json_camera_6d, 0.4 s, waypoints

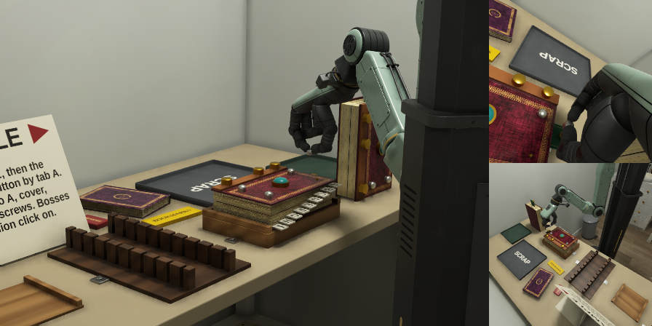R 137 -21 1681, -2 96 27, -59 -22 77, 2, tips 23 40 129, 24 68 131, 8 54 76, -13 52 68. Base. Camera 535, 1 -97 -26
{"arm": {"position": [0.137, -0.021, 1.681], "rotation": [-0.804, 0.146, -0.576, -0.594, -0.223, 0.773], "gripper": 0.002, "thumb": [0.023, 0.040, 0.129], "index": [0.024, 0.068, 0.131], "middle": [0.008, 0.054, 0.076], "ring": [-0.013, 0.052, 0.068]}, "base": [0.000, 0.000, 0.000]}

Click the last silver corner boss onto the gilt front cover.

{"arm": {"position": [0.157, 0.001, 1.647], "rotation": [-0.629, 0.186, -0.755, -0.777, -0.170, 0.606], "gripper": 0.000, "thumb": [0.022, 0.046, 0.126], "index": [0.025, 0.062, 0.128], "middle": [0.008, 0.054, 0.076], "ring": [-0.013, 0.051, 0.068]}, "base": [0.000, 0.000, 0.000]}
